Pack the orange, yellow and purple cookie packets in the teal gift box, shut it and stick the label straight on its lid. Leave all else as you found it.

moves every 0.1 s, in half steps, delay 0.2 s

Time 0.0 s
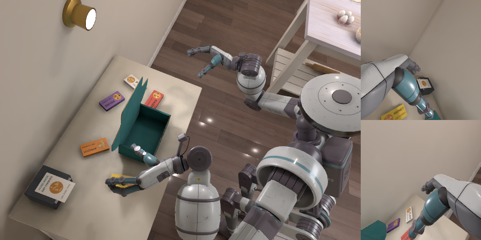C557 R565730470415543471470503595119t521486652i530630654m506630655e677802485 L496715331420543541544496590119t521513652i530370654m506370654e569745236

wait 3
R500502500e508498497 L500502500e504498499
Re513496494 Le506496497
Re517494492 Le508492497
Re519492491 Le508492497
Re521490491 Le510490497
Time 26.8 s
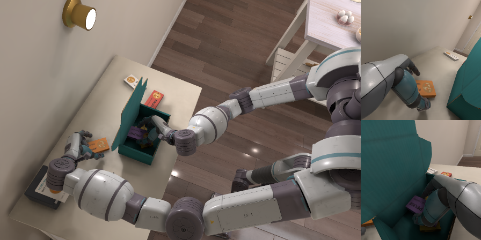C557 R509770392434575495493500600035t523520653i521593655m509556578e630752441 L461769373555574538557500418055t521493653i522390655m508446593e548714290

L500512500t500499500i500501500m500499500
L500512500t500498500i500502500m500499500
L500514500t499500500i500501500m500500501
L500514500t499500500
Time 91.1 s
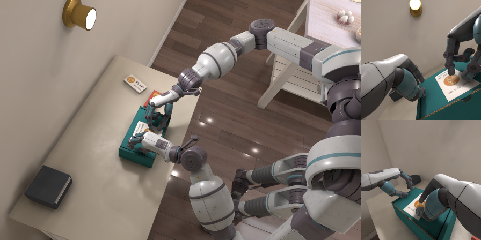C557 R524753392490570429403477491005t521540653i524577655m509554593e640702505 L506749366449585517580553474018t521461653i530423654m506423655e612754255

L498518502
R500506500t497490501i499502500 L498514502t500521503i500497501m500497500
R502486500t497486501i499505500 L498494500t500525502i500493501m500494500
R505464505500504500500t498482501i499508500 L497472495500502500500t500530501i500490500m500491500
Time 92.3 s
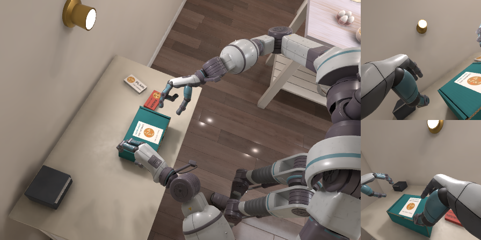C557 R540735413470568433405483526038t522518653i521598655m509554593e674709511 L499732346448576538562565455061t522483653i530402655m506402655e607723219

R538482547497524495500 L492494481
R527488533497516496500
R513496516
hold
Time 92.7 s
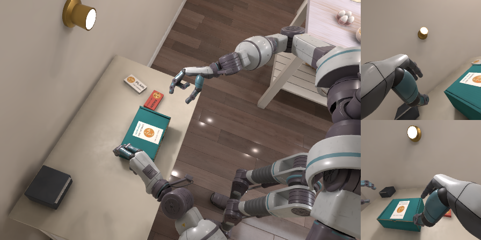C557 R547730423461567437410486542038t522518653i521598655m509554593e685707513 L498729342448574543557567452060t522483653i530402655m506402655e607713213

hold
L500502500
hold
hold
hold
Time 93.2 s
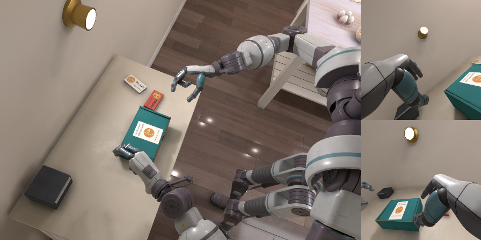C557 R548730424460567437411487543038t522518653i521598655m509554593e688706513 L497729342448574542557567452060t522483653i530402655m506402655e607713213

L504502499
hold
hold
hold
hold
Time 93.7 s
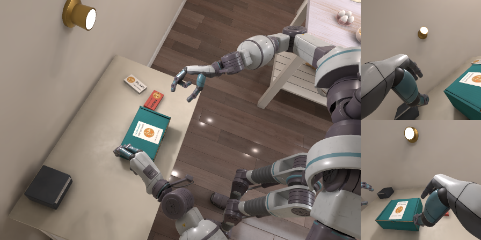C557 R548730424460567437411487543038t522518653i521598655m509554593e688706513 L498729342448574542557567452060t522483653i530402655m506402655e607713213

hold
hold
hold
hold
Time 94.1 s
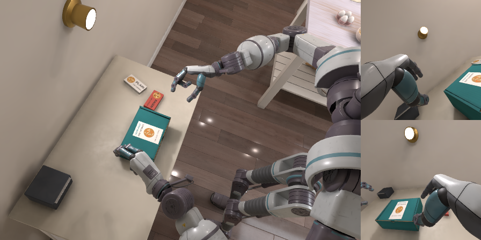C557 R548730424460567437411487543038t522518653i521598655m509554593e688706513 L498729342449575542557567452060t522483653i530402655m506402655e607713213

hold
hold
hold
hold
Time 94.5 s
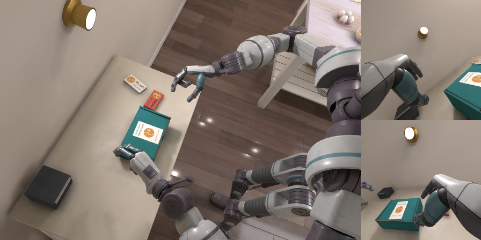C557 R548730424460567437411487543038t522518653i521598655m509554593e688706513 L498729342449575542557567452060t522483653i530402655m506402655e607713213

done
